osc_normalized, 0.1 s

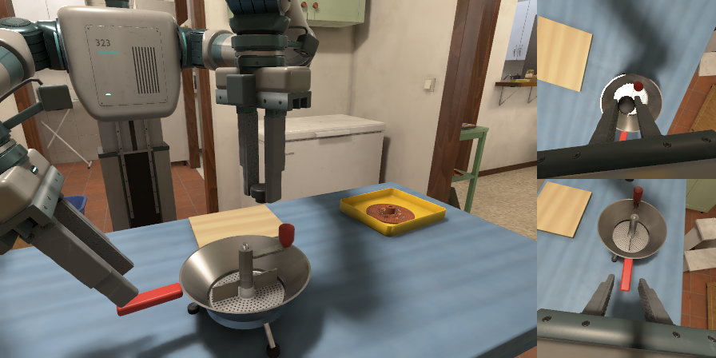R 774 -119 115, 2 51 -86, 100 -4 0, 48. L 758 80 184, -1 0 -100, 95 32 -1, 32. Base. Camera 1139 -117 346, -83 45 -32, 48 87 -1

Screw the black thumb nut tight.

[0.000, 0.000, 0.000, 0.000, 0.000, 0.000, 0.24, 0.022, -0.054, -0.077, -0.001, 0.001, 0.091, 0.66, 0.000, 0.000, 0.000]
